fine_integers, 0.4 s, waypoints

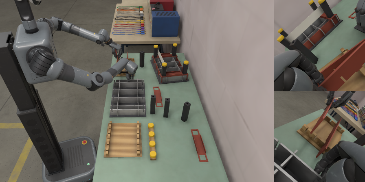R 595 112 49, -1 2 -100, 23 97 2, 7, tips 17 35 124, 25 59 125, 6 59 124, -14 57 120. L 573 365 124, 0 0 -100, -95 31 0, 0, tips 18 -39 123, 24 -54 125, 6 -53 124, -13 -50 121. Base. Camera 238 -1153 1044, 24 73 -64, 95 -32 -1
59452,11200,4939,-3686,-31046,-298,710,1665,3535,12379,2460,5926,12463,560,5864,12424,-1351,5729,12034,57278,36518,12415,-18421,25439,-31,0,1761,-3880,12299,2413,-5445,12514,560,-5274,12364,-1280,-4967,12097,0,0,0

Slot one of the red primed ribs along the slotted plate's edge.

59426,10696,8515,-3687,-31059,-320,5514,1666,894,12388,2737,8441,12463,560,8436,12424,-1580,7860,12134,54387,27743,13856,-18411,25451,-30,0,2074,-6213,11303,2310,-3711,11805,560,-4852,12153,-1207,-4591,11916,1,-4,-6
